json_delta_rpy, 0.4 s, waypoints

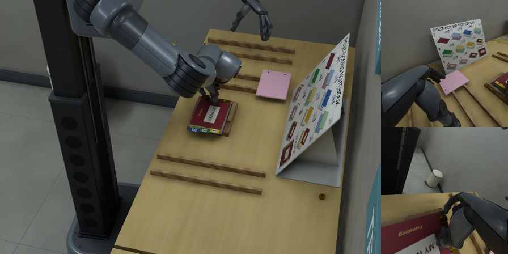R 329 56 43, 2 -1 -100, -56 83 -2, 16, tips 17 23 108, 26 68 109, 6 44 74, -13 40 67. L 436 298 158, -17 -45 -88, -96 27 5, 96, tips 17 12 122, 29 -105 124, 6 -107 125, -18 -107 121. Base. Camera 551 -1443 1288, -14 73 -67, 98 17 -2

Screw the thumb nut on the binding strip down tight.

{"right": {"position": {"x": -6.8, "y": 2.4, "z": 1.4}, "rotation": {"roll": -0.2, "pitch": 0.8, "yaw": 48.3}, "thumb": {"thumb_x": -0.2, "thumb_y": 0.0, "thumb_z": -0.2}, "index": {"index_x": 0.2, "index_y": -0.8, "index_z": 0.0}, "middle": {"middle_x": 0.0, "middle_y": 0.0, "middle_z": 0.1}, "ring": {"ring_x": 0.0, "ring_y": 0.0, "ring_z": 0.2}}, "left": {"position": {"x": 0.0, "y": 0.2, "z": -0.3}, "rotation": {"roll": 0.0, "pitch": -0.1, "yaw": 0.0}, "thumb": {"thumb_x": -0.2, "thumb_y": 0.7, "thumb_z": 0.2}, "index": {"index_x": -0.4, "index_y": 0.2, "index_z": 0.2}, "middle": {"middle_x": 0.0, "middle_y": -0.8, "middle_z": -0.4}, "ring": {"ring_x": 0.0, "ring_y": 0.8, "ring_z": 0.5}}, "base": {"forward": 0.2, "left": 0.0, "turn_left": 0.0}}
